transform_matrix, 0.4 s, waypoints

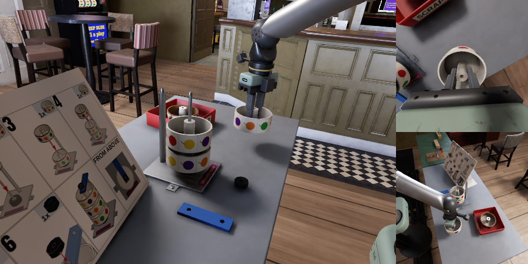R 482 -263 107, 0 0 -100, -52 -86 0, 24. Camera 350 503 410, 33 -83 -45, -92 -40 5
matrix: 0.857 -0.516 0.004 0.482 -0.516 -0.857 0.002 -0.263 0.002 -0.003 -1.000 0.107; gripper: 0.024

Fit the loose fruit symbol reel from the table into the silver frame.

matrix: 0.974 0.227 0.002 0.501 0.227 -0.974 0.004 -0.225 0.003 -0.003 -1.000 0.193; gripper: 0.000
